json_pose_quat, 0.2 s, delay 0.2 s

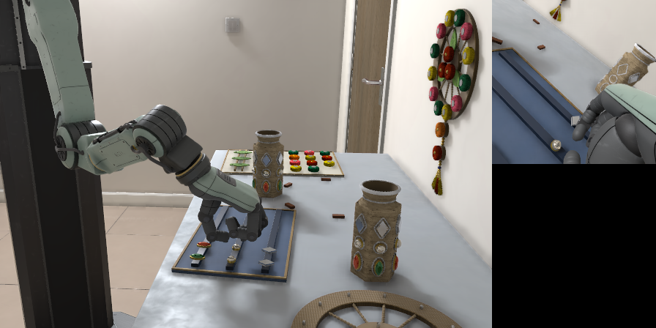R 575 212 38, -5 5 -100, 46 89 2, 7, tips 22 37 129, 24 74 131, 8 52 89, -14 48 80. Camera 1261 -188 431, -82 50 -29, 52 85 1
{"arm": {"position": [0.575, 0.212, 0.038], "rotation": [0.031, -0.234, -0.972, -0.016], "gripper": 0.007, "thumb": [0.022, 0.037, 0.129], "index": [0.024, 0.074, 0.131], "middle": [0.008, 0.052, 0.089], "ring": [-0.014, 0.048, 0.080]}}

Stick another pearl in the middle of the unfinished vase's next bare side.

{"arm": {"position": [0.566, 0.219, 0.033], "rotation": [0.032, -0.235, -0.971, -0.015], "gripper": 0.006, "thumb": [0.023, 0.037, 0.129], "index": [0.024, 0.075, 0.130], "middle": [0.008, 0.052, 0.090]}}
